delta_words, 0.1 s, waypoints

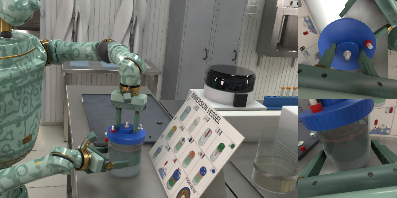R -65 578 1089, 71 23 67, 68 0 -73, 105. L -33 480 1121, -1 100 0, -96 -1 27, 51. Base. Camera 1522, 3 31 95, 100 -9 0

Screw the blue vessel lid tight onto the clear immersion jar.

R down 1 tipaway 0 L right 1 down 4 away 1 tipaway 1 cw 42 close 10 B500501500
